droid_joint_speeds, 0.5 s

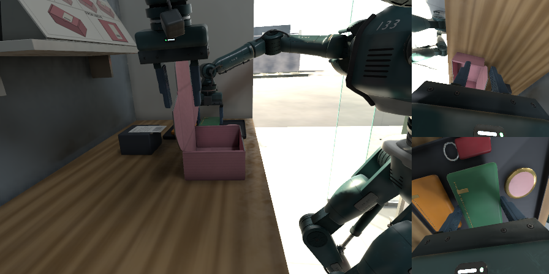R joints 103 35 -124 68 -69 70 -65, 573 -289 43, -1 0 -100, -100 0 1, 84. L joints 111 41 -101 67 -65 94 -60, 555 260 232, -2 -21 -98, 100 5 -3, 44. Torso joints 348. Base. Camera 453 685 303, 14 -94 -32, -99 -13 -5

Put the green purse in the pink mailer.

[0.31, -0.16, 0.06, 0.57, 0.04, 0.06, 0.61, 0.28, 0.00, -0.01, 0.00, -0.01, 0.00, 0.00, 0.00, 0.60, 0.000, 0.000, 0.000, 0.000]
